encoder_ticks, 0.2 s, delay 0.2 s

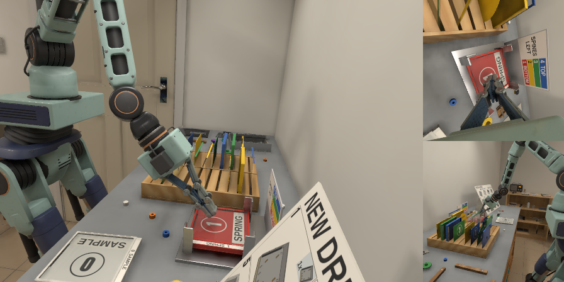R joints 33 48 -2 112 121 28 -62, 574 -249 871, 65 1 -76, 76 2 65, 0. Torso joints 410. Base. Camera 628 -742 1178, -11 95 -29, 99 14 7
2421,2595,2020,3321,3423,2364,1345,0,410,0,0,2048

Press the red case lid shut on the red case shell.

2398,2661,2015,3262,3454,2364,1335,0,410,0,0,2048
